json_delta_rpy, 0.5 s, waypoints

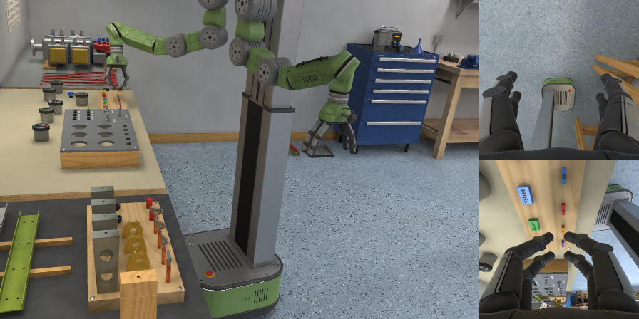R 434 -409 106, 5 35 -94, -99 13 -1, 15, tips 18 -16 147, 18 16 146, -18 16 147, -18 -16 147. L 3 632 169, 0 0 -100, 100 -3 0, 126, tips 18 74 147, 18 -74 147, -18 -74 147, -18 74 147. Base. Camera 844 1714 647, -42 -83 -37, -91 41 9

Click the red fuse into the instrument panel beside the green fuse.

{"right": {"position": {"x": -10.8, "y": -17.1, "z": -25.4}, "rotation": {"roll": -0.5, "pitch": 0.5, "yaw": 0.1}, "thumb": {"thumb_x": 0.0, "thumb_y": -0.1, "thumb_z": 0.0}, "index": {"index_x": 0.0, "index_y": -1.3, "index_z": -0.8}, "middle": {"middle_x": 0.0, "middle_y": -0.4, "middle_z": 0.1}, "ring": {"ring_x": 0.0, "ring_y": 0.4, "ring_z": 0.1}}, "left": {"position": {"x": 0.5, "y": 0.5, "z": -0.3}, "rotation": {"roll": 0.3, "pitch": 0.0, "yaw": 0.0}}, "base": {"forward": -0.2, "left": -0.4, "turn_left": 0.0}}
